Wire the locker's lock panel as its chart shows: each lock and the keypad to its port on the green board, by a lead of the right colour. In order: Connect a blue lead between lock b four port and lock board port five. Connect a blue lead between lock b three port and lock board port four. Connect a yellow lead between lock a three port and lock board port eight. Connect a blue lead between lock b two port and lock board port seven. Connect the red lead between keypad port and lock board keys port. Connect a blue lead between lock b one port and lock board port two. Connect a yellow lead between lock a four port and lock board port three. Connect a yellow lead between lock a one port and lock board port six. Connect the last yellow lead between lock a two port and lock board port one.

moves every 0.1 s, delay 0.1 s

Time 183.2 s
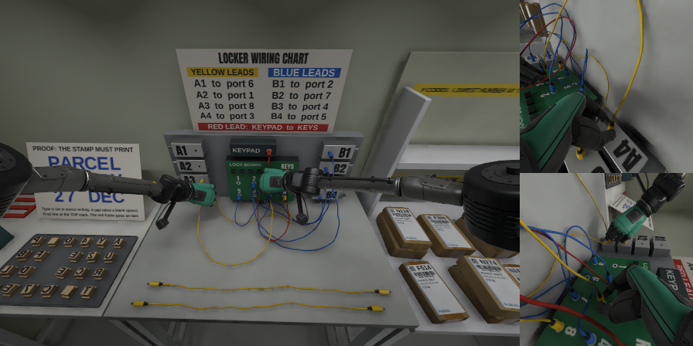C539 R507627384504567574400500505000t517536624i516558625m507544564r490542556l478542552e580554295 L446642384478560577407463503000t516464625i516442626m506455563r490457556l478458551e410544295 E500536

hold
R501504502t500507498i501493498r500501500 L498501505
R501504500t500505498i501495498m500500501r500500501l501499501 L499501503
R501504498m500500503r500500502l501499502 L499501500
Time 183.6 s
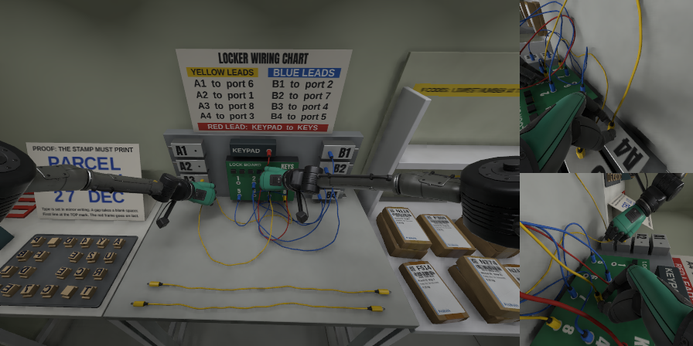C539 R507626385504566575400500505000t516539624i516557625m507544563r490542556l478542552e579553295 L445641385478560577407463503001t516464625i516442626m506454563r490457556l478458551e410544295 E500536

R500504496i501494498r500499503 L499501498
R500503495m500500503l500499502 L499500497
hold
Rt501505499
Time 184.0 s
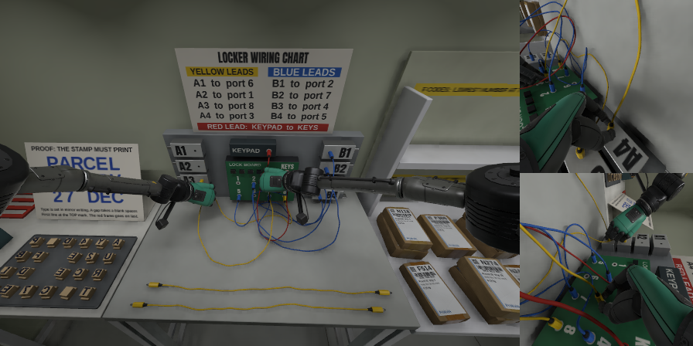C539 R507627383504566575400500506000t514539623i516558625m507544566r490541559l479541554e581555293 L445641384478560577407462503001t515464625i516442626m506454563r490457556l478458551e409544294 E500536

hold
hold
R500499500500500500500
hold
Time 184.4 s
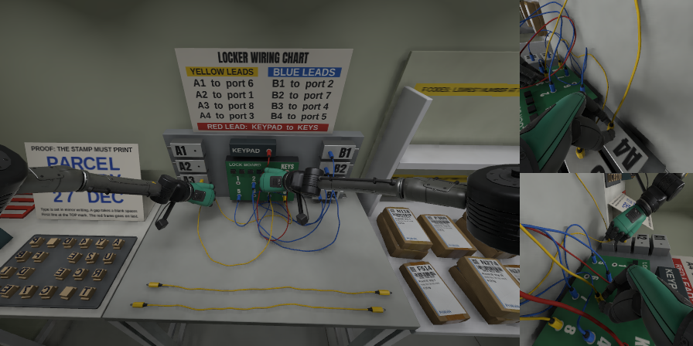C539 R507627383504566575400500506000t514540624i516558625m507544567r490541560l478540554e581555293 L445641384478560577407462503001t515464625i516442626m506454563r490457556l478458551e409544294 E500536

R500500499
hold
R500499500
hold
hold
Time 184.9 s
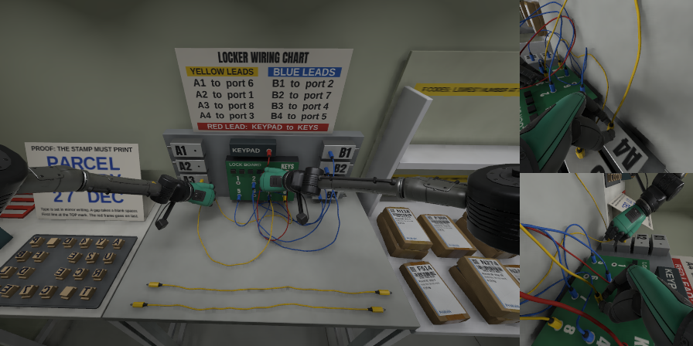C539 R507626383504566575400500506000t514540624i516557625m507544567r490541560l478540554e581555293 L445641384478560577407462503001t515464625i516442626m506454563r490457556l478458551e409544294 E500536

R500500499
hold
Rt501503499i500495499m500500501r500500501l501500501
Rt501498500i500500499m499500502r500500502l501500502
Rt501491501i499506500m499501503r500499505l501499504
Rt501489501i499508500m499501504r500499505l500499504
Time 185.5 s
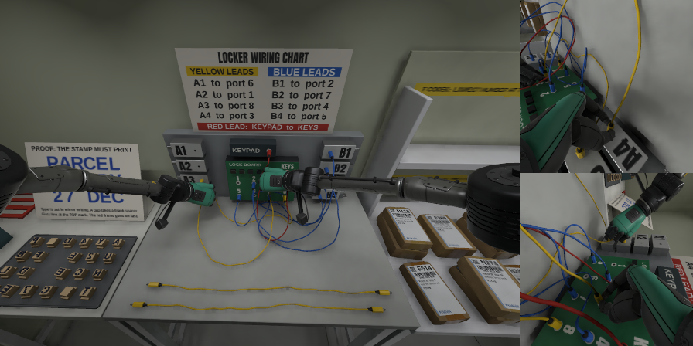C539 R507626383504566575400500506000t514539623i516557625m506544569r490541561l479540556e581554293 L445641384478560577407462503001t515464625i516442626m506454563r490457556l478458551e409544294 E500536

Rt501490501i499508501m500500502r500499503
Rt500495500i499504501m500500502r500500502
Ri500501500m500499501
hold
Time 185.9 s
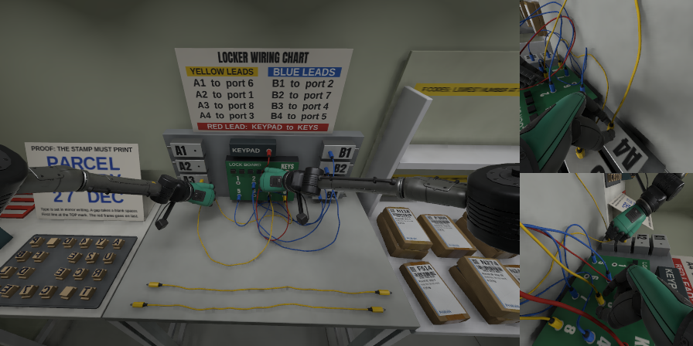C539 R507626383504566575400500506012t515528624i515565626m506545572r490540566l478539559e581555293 L445641384478560577407462503001t515464625i516442626m506454563r490457556l478458551e409544294 E500536

R500500499m500499501
R499502497500499500500m500499501
R499504496
R499503496500498500500m500500501
R500502497
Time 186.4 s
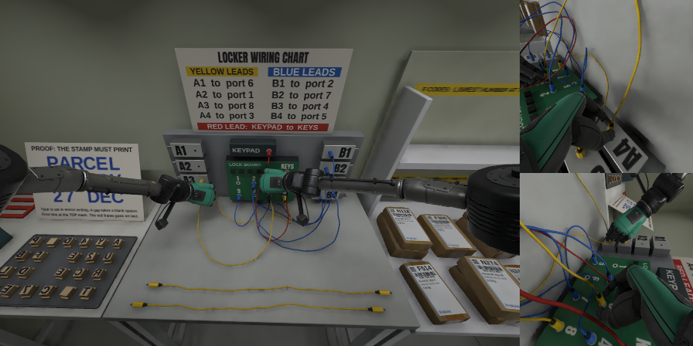C539 R507627382503566575400500505011t515528624i515564625m506544574r490540566l478539559e582555293 L445641384478560577407462503001t515464625i516442626m506454563r490457556l478458551e409544294 E500536

hold
R500501498500499500500
hold
hold
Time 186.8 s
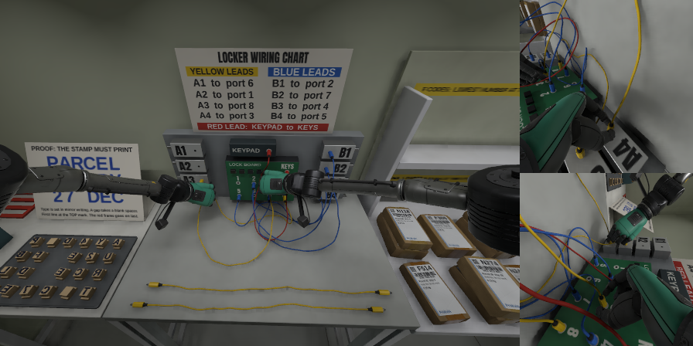C539 R507628381502566575400500503011t515528624i515564625m506544574r490540566l478539559e582555293 L445641384478560577407462503001t515464625i516442626m506454563r490457556l478458551e409544294 E500536

hold
R499499499t500505500i500497500
hold
Ri500496500
Rt500504500i500496500
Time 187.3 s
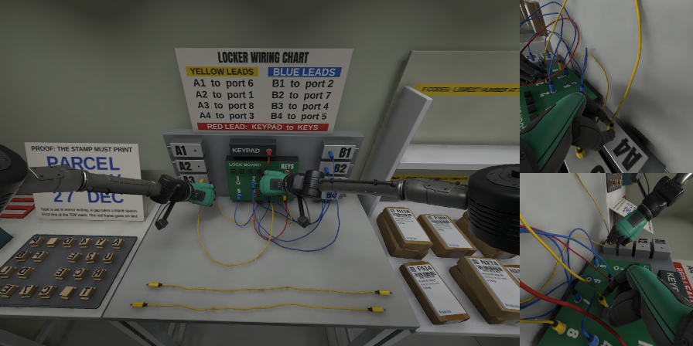C539 R506628381502566575400500503006t515532624i516562625m506544574r490540566l478539559e582555293 L445641384478560577407462503001t515464625i516442626m506454563r490457556l478458551e409544294 E500536

Rt500504500i500496500
Rt500504500i500496500
Rt500501500i500499500
Rt500505499i501495499m500500498r500500498l501500499
Rt500506498i501494498m500500497r500500497l501500498
Rt501510497i502491497m500500497l501500497
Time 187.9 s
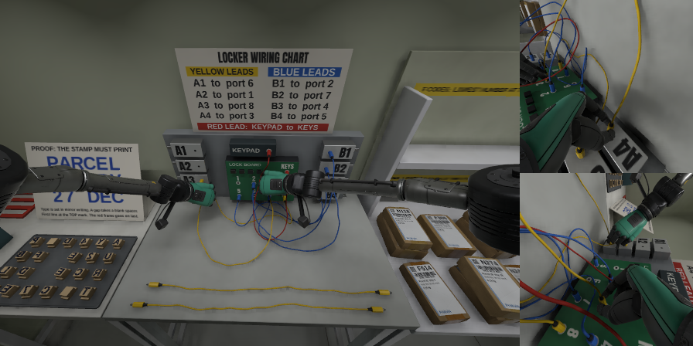C539 R506628381502566575400500503003t515534625i516559626m506544574r490540566l479539559e582555293 L445641384478560577407462503001t515464625i516442626m506454563r490457556l478458551e409544294 E500536

R499498500t501515495i502486495m500500497r500500497
Rt502518494i503483494m500500497r500500497l500500498
R500497502m500500497l500500498
R501498503m500500497r500500497l500501498
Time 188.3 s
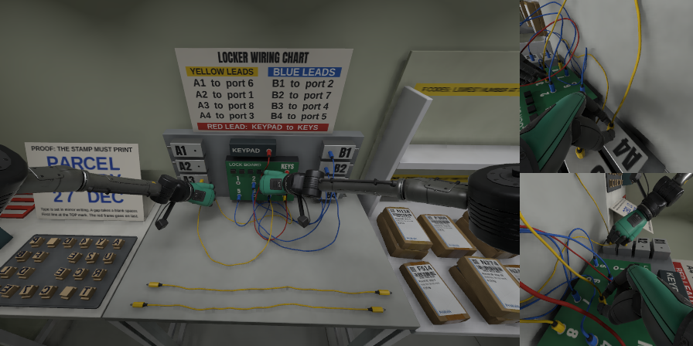C539 R506628381502566575400500503001t515535624i516558625m506544571r490540562l479539556e582554293 L445641384478560577407462503001t515464625i516442626m506454563r490457556l478458551e409544294 E500536

R501498504m500500497l501501498
R501498505m500500497r500501497l500501498
R501499507
R502499508m500500497r500501498l500501498
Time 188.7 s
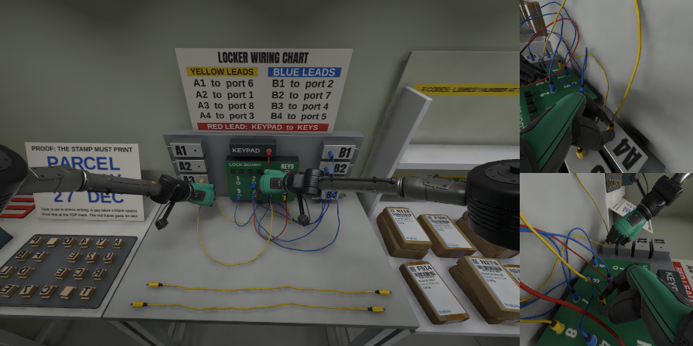C539 R506627382501566575400499502000t517536625i517558626m506544567r490540559l479540554e581553294 L445641384478560577407462502001t514464625i516442626m506454563r490457556l478458551e409544294 E500536

R502499508
R502499508 L501501499
Rm500501499r500501499l500501499
R502499504
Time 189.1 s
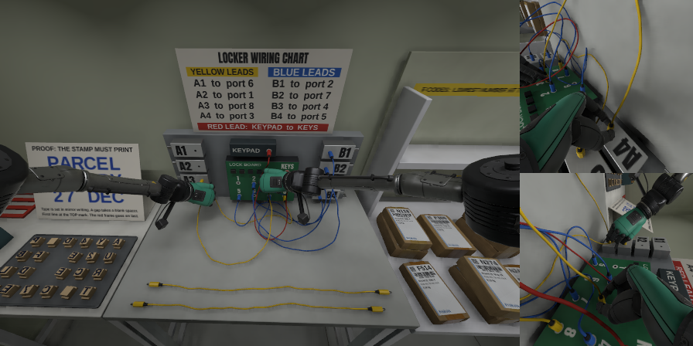C539 R506627383501567575400499502000t518536624i517558626m506544564r490541557l479541552e579552295 L445641384478560577407462502001t514464625i516442626m506454563r490457556l478458551e409544294 E500536

R501499502
R501500499r499501499
R501500497
R501499497
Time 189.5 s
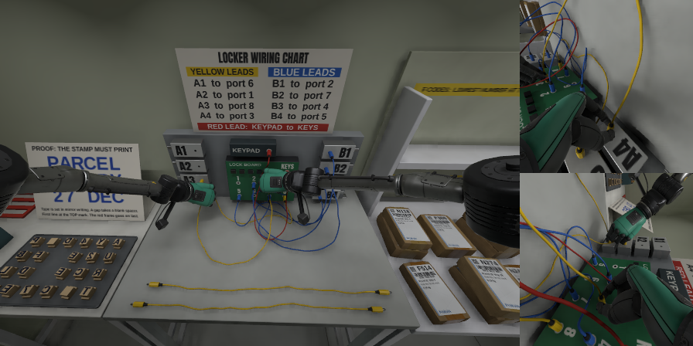C539 R506627383502566575400500503001t517536624i517558626m506545563r490542556l478542551e580553294 L445641384478560577407462502001t514464625i516442626m506454563r490457556l478458551e409544294 E500536

Lt502489497i502511497
R500499498 Lt501493498i501508498m500501501
Lr500500501l501501501
Li501509497m500501502l501501502
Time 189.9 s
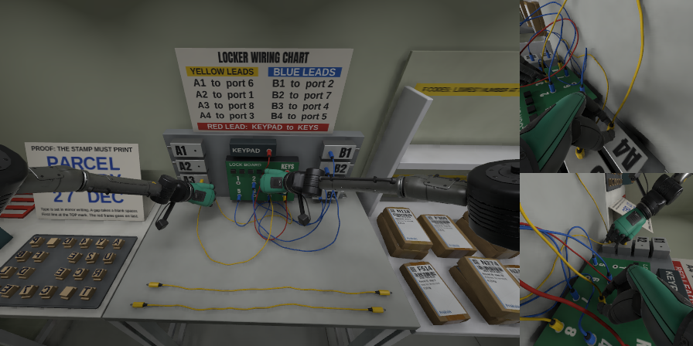C539 R507627382502566575400500503001t516536624i517558626m506545563r490543556l478542551e581553294 L445642384478560577407462503001t514464625i516442626m506455563r490457556l478458551e409544294 E500536

Lr500501502
Rt501511496i501489495m500500502r500499502l500499501 Lt501495498i500505498m500500502r500502502l501501502
Rt500500499i499499499m500499504r500498506l501498505 Lt501502499i500498499m500500504r500501504l501502503
Rt499493500i498507500m500498509l501497506 Lt501507500i499493500m500501508r500501504l501503504
Rt500492500i499508500m500499505l501498506 Lt501507500i499492500m500501508l500501506
Rt500492500i499507500r500500502l500499504 Lt501506500r500500502
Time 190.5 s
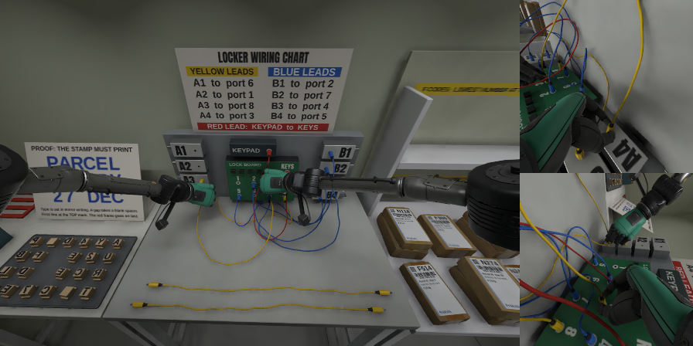C539 R507627382502566575400500503004t515534624i516560625m506544567r490541561l479540555e581553293 L445642383478560577407462503004t514467624i516440625m507456568r490459561l479461555e409544294 E500536

Rt500497500i499503500m500500502r500500502 Lt500502500i500498500r500500502
Rm500500502r500500502l500500502 Lm500500501r500500502
R500500499m500500502r500500502 L500499500r500500502
R499498495i500499500m500500502r500500502 L500498496r500500502
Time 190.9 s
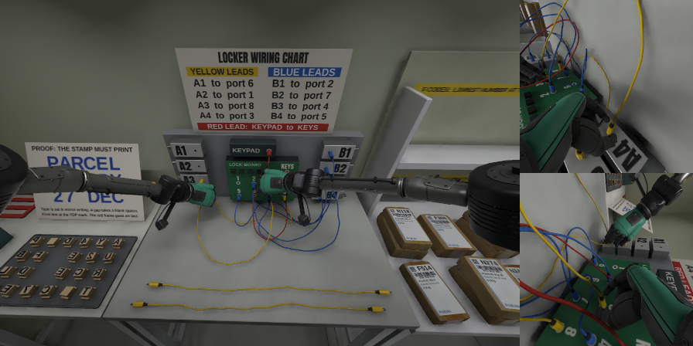C539 R507627382502566575400500503013t515527624i515566625m506544571r490540563l478539559e581553294 L445642384478560577407462503012t515472624i515434626m507457574r490459563l478461559e409544294 E500536

R499496489r500500502 L501495490
R499492479m500500502 L501491481r500501501
R500490469 L501487473500499500500
R499489459500503500500 L501484469501494499500
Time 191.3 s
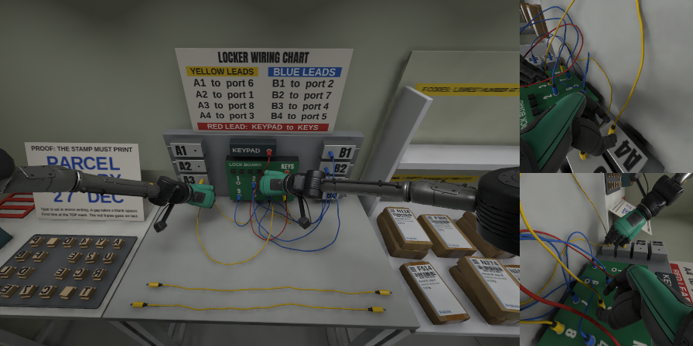C539 R506626378502566575400500503012t515527624i515566626m507543573r490540566l478539560e585555291 L446640380478560577407463503012t515472624i515434626m507457574r490459565l479461560e406541292 E500536

R499489453500507500500 L501484468503489498500
R502490454500513500500 L501485469504485497500e470506477
R507493458501517500500 L500486470504483496500e469516474
R516498465501520500500 L498487471504482496500e473522474
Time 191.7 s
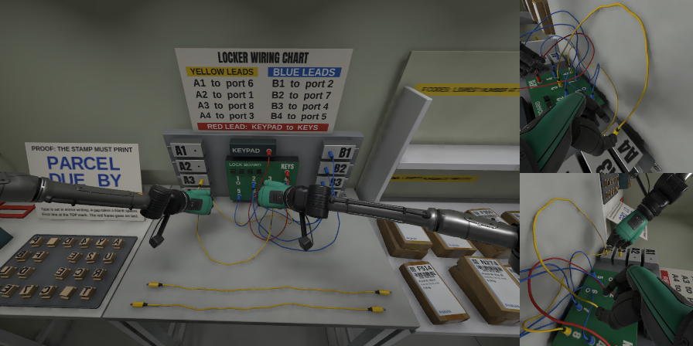C539 R507621360509566574401500512012t515528624i515566626m507543574r490540566l478539560e596565281 L446634367470558575407465489012t515472624i515434626m507457574r490460566l479461560e395539285 E500536

R525502470501520500500 L497489472504481496500e479522477
R533503473501520500500 L495491472504481496500e485516482
R536506474501520500500e515506480 L494496472504482496500
R537507475500520500500 L492498472505482496500
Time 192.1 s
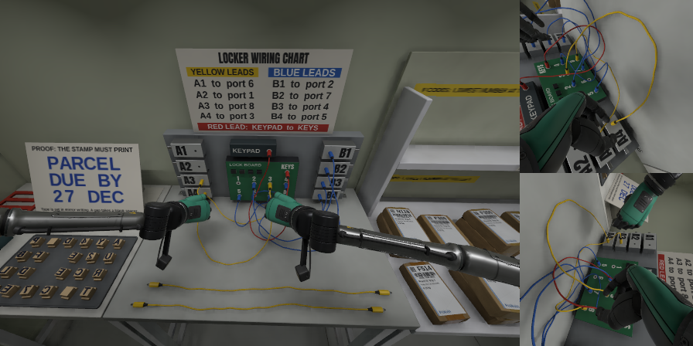C539 R517621347528565570408499538012t515528624i515566626m507543574r490540566l478539560e602572271 L444629355454557568411472464012t515472624i515434626m507457574r490460566l479461560e386546276 E500536

R537506476500520500500 L490500472504481496500
R537507475500521499500 L489501471504481496500
R537507475501521499500 L489502471504482496500
R537507475501520499500 L489502472504482497500
